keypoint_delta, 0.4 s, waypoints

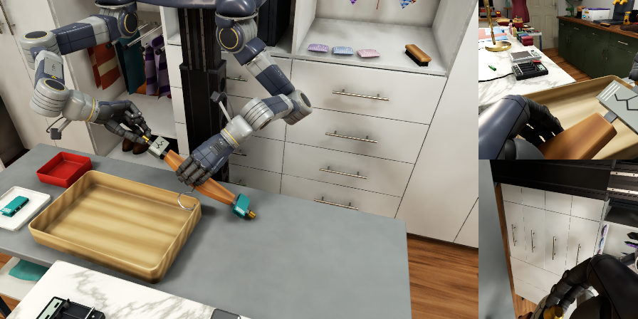R -255 526 776, 78 59 -23, 17 16 97, 10, tips 14 33 124, 23 58 125, 6 59 125, -10 43 56, -22 42 50. L -142 600 737, -61 77 18, 44 14 89, 40, tips 15 -19 124, 21 -74 126, 4 -75 125, -12 -74 122, -27 -70 109. Base. Camera 743, 0 61 79, 100 0 0

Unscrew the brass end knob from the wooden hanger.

R499500501494505492507493506t500495500i500505500m500505500r500500500l501499501 L500500500494497487507501513t502461486i499521495m500513496r501506499l500501500 B500500500
